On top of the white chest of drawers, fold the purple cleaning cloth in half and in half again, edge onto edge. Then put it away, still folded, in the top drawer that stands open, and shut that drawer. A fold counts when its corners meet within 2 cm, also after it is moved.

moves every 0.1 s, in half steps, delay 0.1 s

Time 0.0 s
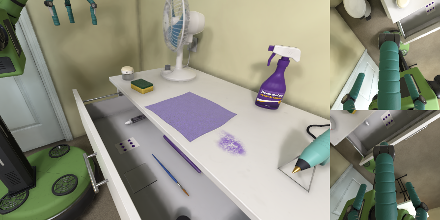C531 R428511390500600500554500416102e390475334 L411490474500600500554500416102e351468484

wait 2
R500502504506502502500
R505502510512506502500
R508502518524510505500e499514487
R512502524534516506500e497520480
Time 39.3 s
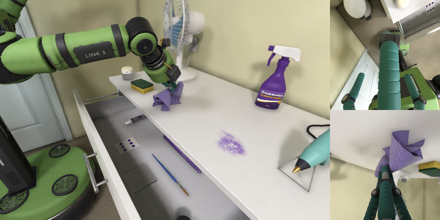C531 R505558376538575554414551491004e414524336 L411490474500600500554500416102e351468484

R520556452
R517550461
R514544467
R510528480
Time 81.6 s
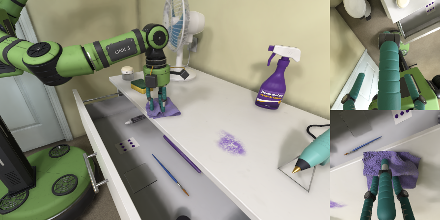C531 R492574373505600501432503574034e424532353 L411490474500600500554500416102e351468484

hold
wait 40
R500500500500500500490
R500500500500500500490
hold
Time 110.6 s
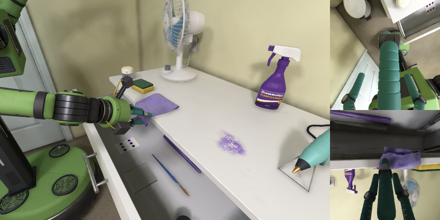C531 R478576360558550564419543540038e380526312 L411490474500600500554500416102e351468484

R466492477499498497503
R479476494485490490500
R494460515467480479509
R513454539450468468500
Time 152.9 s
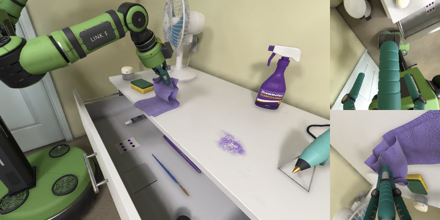C531 R500553388541584535435554446005e416527338 L412490474500600500554500416102e351468484

R521510518
hold
R504500501
hold
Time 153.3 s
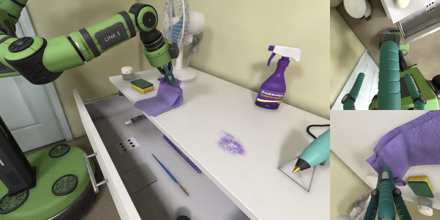C531 R503555391538587532433550444005e421528346 L412490474500600500554500416102e351468484

hold
hold
hold
hold
hold
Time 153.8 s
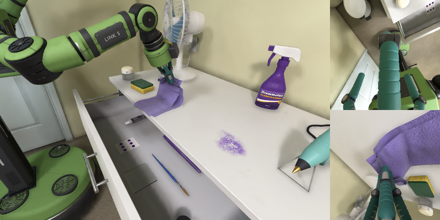C531 R503555391539587532434550444005e421528346 L411490474500600500554500416102e351468484

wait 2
R498476495500502500500
R495452490500506500500
R495428485
R490426486499506502500
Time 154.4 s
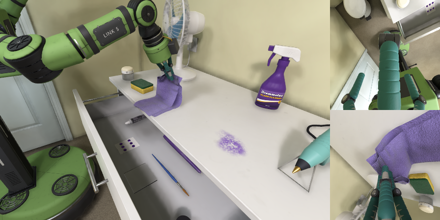C531 R503550390539586531433550446005e421527346 L412490474500600500554500416102e352468484

R490426486499508502500
R493430489500508500500
R505442498501508496500e505476508
R518460509504506495500
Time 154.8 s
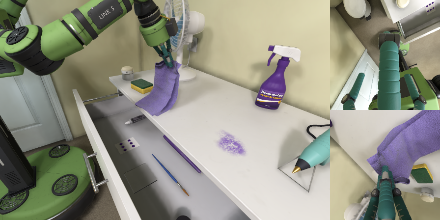C531 R502537388540587530430550449005e422523347 L411490474500600500554500416102e351468484

R519480511504506495500
hold
R504498501
hold
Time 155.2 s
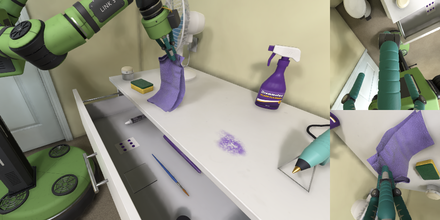C531 R504534389543585530430553452005e423520350 L412490474500600500554500416102e351467484

hold
hold
hold
hold
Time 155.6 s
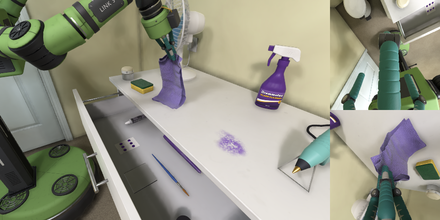C531 R504533389543585530430553452005e423520349 L411490474500600500554500416102e351467484

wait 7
R496502499497514503500
R491506497495528509500
R490514498493538512500
R493522502494538511500
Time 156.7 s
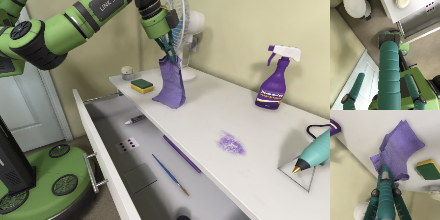C531 R504534389544586526426551456005e423520350 L411490474500600500554500416102e351467484

R502538507495528507500
R512550513499516502500
R522558515501502498500
R528558517503496497500
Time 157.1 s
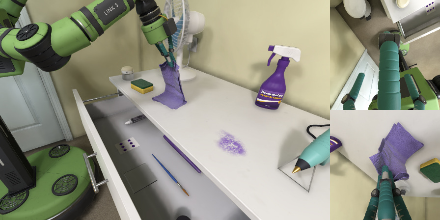C531 R504540390544589516417546469005e424522352 L411490474500600500554500416102e351467484

R528554517502490494500
R527550519502488494500
R527546519503486493500
R526542516503486493500
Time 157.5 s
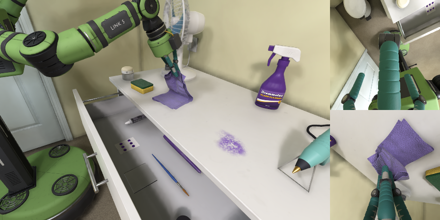C531 R509550393545587519420549465005e425526353 L411490474500600500554500416102e351467484

R517530511502490494500
R509514505501494498500
hold
hold
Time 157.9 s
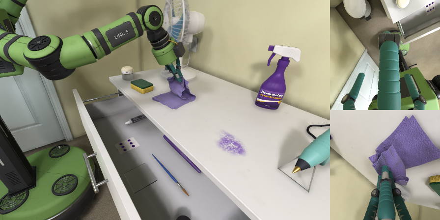C531 R512555395546586523423551462005e425528354 L412490474500600500554500416102e351467484

hold
hold
hold
R510488514503492497500
R521478529505484493500
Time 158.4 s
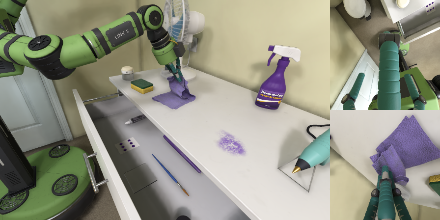C531 R512555395546586523423551461005e425528354 L411490474500600500554500416102e351467484

R534482545507478488500
R541498550507478486500
R542516548507480486500
R540526543509484488500
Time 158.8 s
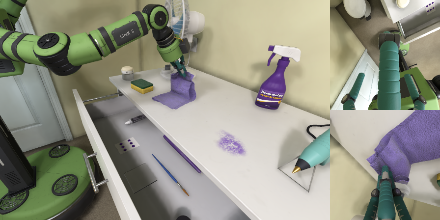C531 R517553402548582532432558455005e427527360 L411490474500600500554500416102e351467484

R534532534505488491500
R527534529505490493500
R517524517
R507514509
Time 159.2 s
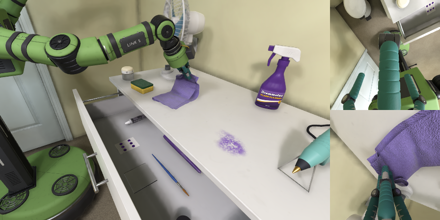C531 R523557408549578538438562452005e429529367 L411490474500600500554500416102e351467484

hold
R500500500
hold
hold
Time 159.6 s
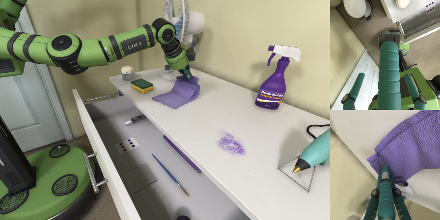C531 R524559409549578539439563452005e430529368 L411490474500600500554500416102e351467484

hold
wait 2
R494512498503494497500
R487522495504488495500
R475524482507484494500e483524442
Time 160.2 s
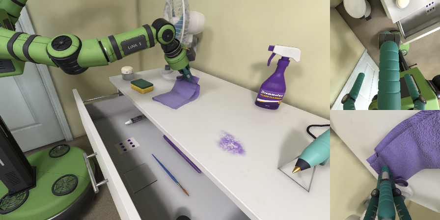C531 R523560409549577540440564451005e429530368 L411490474500600500554500416102e351467484

R466510470507484494500
R457498456506486496500
R452492452503488497500
R452492450503490497500
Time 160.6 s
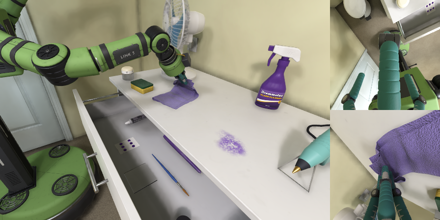C531 R517562404548574547447567448005e426533357 L411490474500600500554500416102e351468484

R454496451503492497500
R458502452506492496500
R459506455506494496500
R463512461506496496500
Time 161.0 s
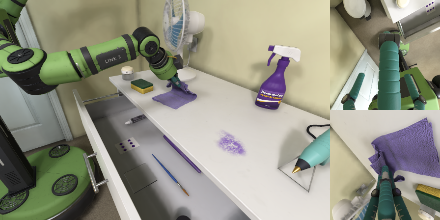C531 R510561395548571551452570447004e419534344 L411490474500600500554500416102e351468484

R470512467506498496500
R480512480506500496500
R491506490
hold
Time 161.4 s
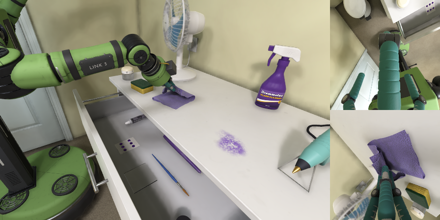C531 R505563390549568554454573450004e412532334 L411490474500600500554500416102e351468484

hold
hold
R493508491507500503500
R487516484516500504500
R481526476522500504500
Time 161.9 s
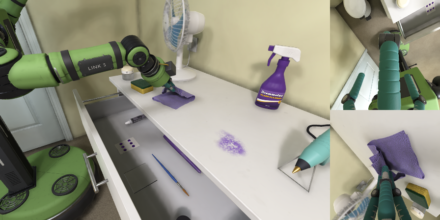C531 R504563390549568555454574450004e411532333 L411490474500600500554500416102e351468484

R482530478522500504500
R484532479520500503500
R487532484518500503500
R490530488517502500500
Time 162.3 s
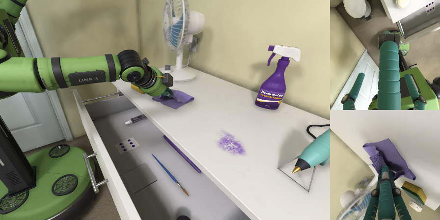C531 R502567386548562562452578459004e407530329 L411490474500600500554500416102e351468484

R491524490515502499500
R495516492
hold
hold
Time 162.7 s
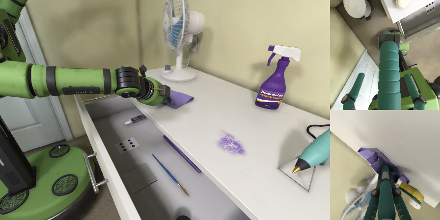C531 R500572384548555568452581468004e405530327 L411490474500600500554500416102e351468484

hold
hold
R497498503499500497513
R494496504497500497529
R493492508496500494500
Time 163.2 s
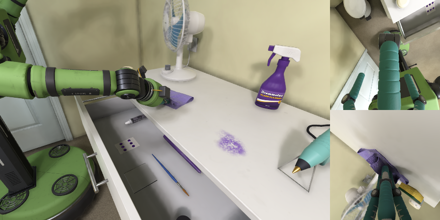C531 R500573384548555568452582468009e405530327 L411490474500600500554500416102e351468484

R491490512494500493524
R493492514494500493500
R493492514496500494513
R496492511495500496500
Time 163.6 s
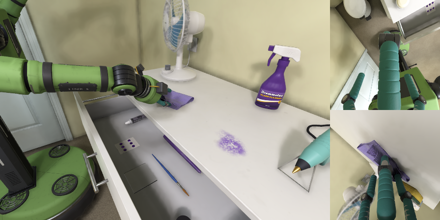C531 R498571386551556566455582465048e404527326 L411490474500600500554500416102e351468484

R495494509494500500500
R495494502492500504500
R489498494492500505500
R486500486490500509500
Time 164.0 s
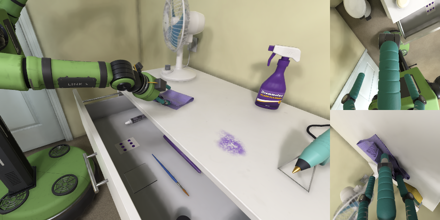C531 R497570387551557564456581463057e404526325 L411490474500600500554500416102e351468484

R482500480488502510500
R479496475486504510500
R476492474484504509500
R477486475483504506500
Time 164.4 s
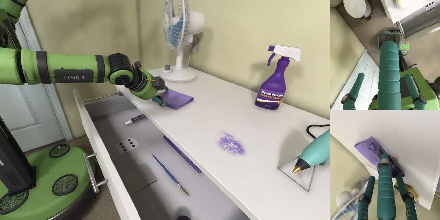C531 R494570384549564559451576458057e403522324 L411490474500600500554500416102e351468484

R482480480483504506500
R490484486486504503500
R496490494493502502500
hold
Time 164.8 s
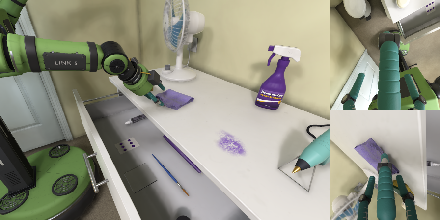C531 R491567381548571551447570452057e401517323 L411490474500600500554500416102e351468484

hold
R513494511504512506507
R526488522505524510515
R539486532504536512500
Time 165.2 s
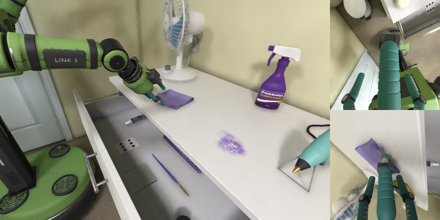C531 R492566381548572550444569453062e401517323 L411490474500600500554500416102e351468484

R545492529500540511506
R540506524495536507500
R534518519490528503500
R521528512490518498500
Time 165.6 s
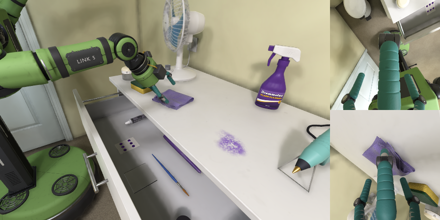C531 R499565386553576538432565467077e407530329 L412490474500600500554500416102e351468484

R511532506491510497500e510512512
R504528501
R500522500
R500516500
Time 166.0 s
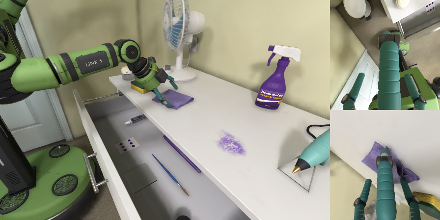C531 R501571387556577531430564468077e410534332 L411490474500600500554500416102e351468484

R500516500500500500506
R504512500500496500500
R509506499500492500513
R511506500500488500500
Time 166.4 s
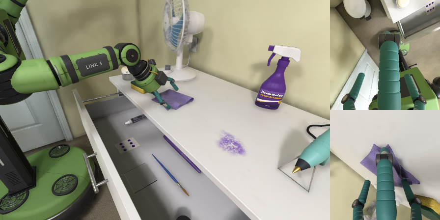C531 R501572387557576531431565468083e410535332 L411490474500600500554500416102e352468484

R513506500500486500506
R514506503500486500500
R514504503500486500504
R514504503500488500500
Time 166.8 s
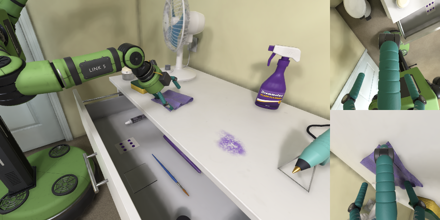C531 R503573387554576536434565462098e411536334 L411490474500600500554500416102e352468484

R510504502500490500500
R508504501
hold
hold
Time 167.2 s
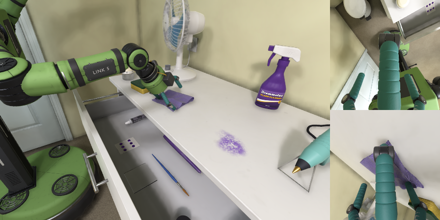C531 R505573388552576539436564459100e412537336 L411490474500600500554500416102e352468484

hold
R500496500
R500488500496498500500
R498466495482490502500
R495448490469482503496
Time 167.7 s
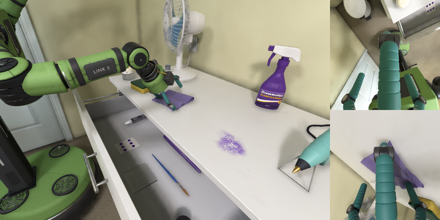C531 R505572387551577538436564458100e413537336 L411490474500600500554500416102e352468484

R499450485456474503500
R508468484449468505494
R518490485445466505500
R525500484445466505496
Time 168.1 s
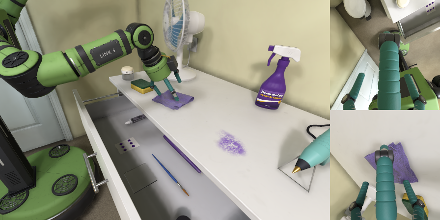C531 R505565385546585527442551437092e418535342 L411490474500600500554500416102e352468484

R525504484443468504500
R526504482445468503496
R526502482445466503500
R529504481445466505496
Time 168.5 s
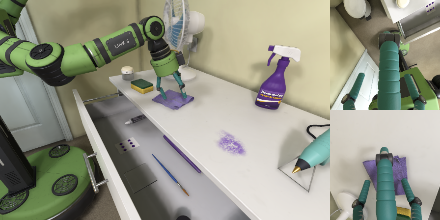C531 R510565382539592503458521412083e425533354 L411490474500600500554500416102e351468484

R528504483443466504500
R527504485447470504500
R519502488463478501500
hold
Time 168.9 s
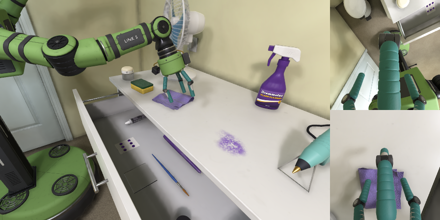C531 R514566379538591481477489403079e429529365 L412490474500600500554500416102e351468484

hold
hold
hold
R501518498497506503500
R501536496493510506500
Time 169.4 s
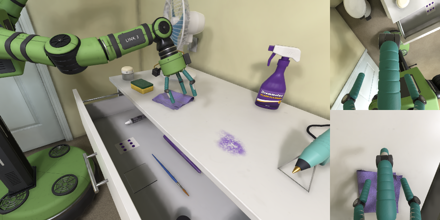C531 R515566378538590478480485403079e429529367 L411490474500600500554500416102e352468484

R501544496
R503536499
R501526498
R498518499500500500495
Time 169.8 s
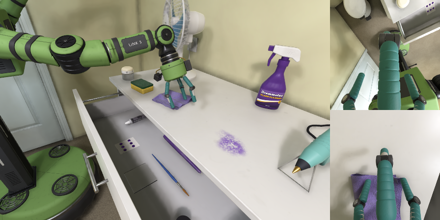C531 R515572378535590474476481405079e430530370 L412490474500600500554500416102e352468484

R496510499
R494504500500500500490
R493504497
R493504497500500500494
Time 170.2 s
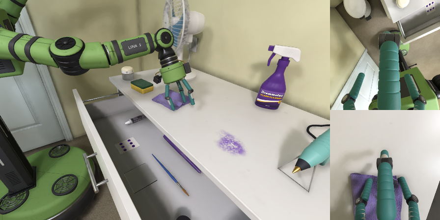C531 R515573378535590473476481405071e430531370 L411490474500600500554500416102e352468484

R491504495
R493504497501500498500
hold
hold
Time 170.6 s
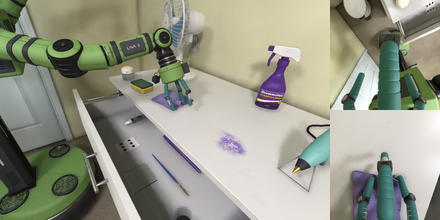C531 R513573377536590473476481405062e429532367 L411490474500600500554500416102e352468484

hold
hold
R499502497492500505504
R499498497482500508510
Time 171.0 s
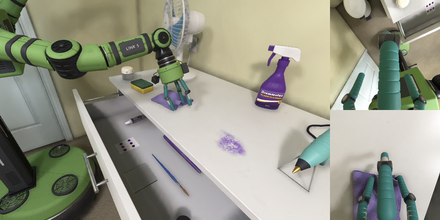C531 R513573377536589474476482405062e429532366 L411490474500600500554500416102e352468484

R500490496
R498482495491500501504
R498468489504500495500
R497460490510500491500
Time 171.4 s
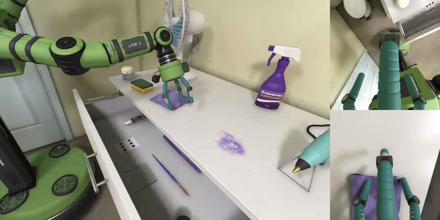C531 R513572377533588467476474406077e430531370 L411490474500600500554500416102e352468484

R499466491
hold
hold
hold
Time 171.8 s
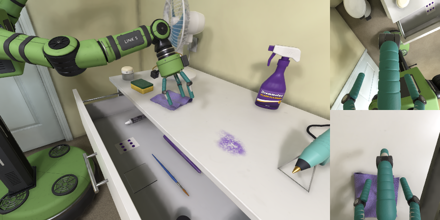C531 R513566375537588471475479405077e429530365 L411490474500600500554500416102e352468484

hold
R500502511500502500476
R502504524497504501460
R503510533497504503460
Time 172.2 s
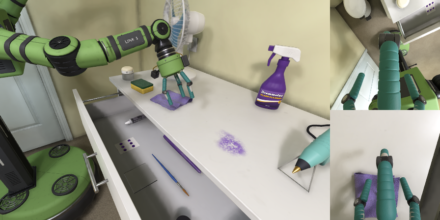C531 R513567376536588470475479406071e429530366 L411490474500600500554500416102e352468484

R502514529497504503471
R502524518
R502530507
R499532502
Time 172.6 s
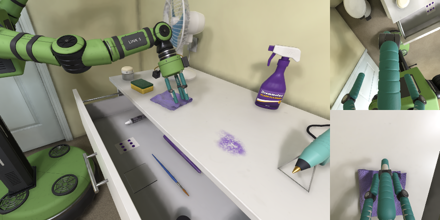C531 R513569381534588468473477406034e430530372 L411490474500600500554500416102e352468484

R500526500500502500505
R499514497
R500506496500500500509
R498502495
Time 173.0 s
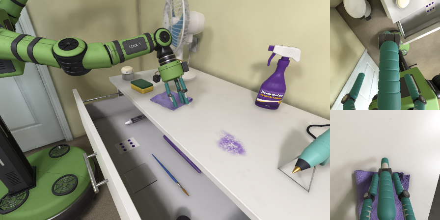C531 R513573381534588468472477407038e430532372 L411490474500600500554500416102e352468484

R498504493499500502505
R499502491497500501500
R498500493497500503500
R498494493494500504500
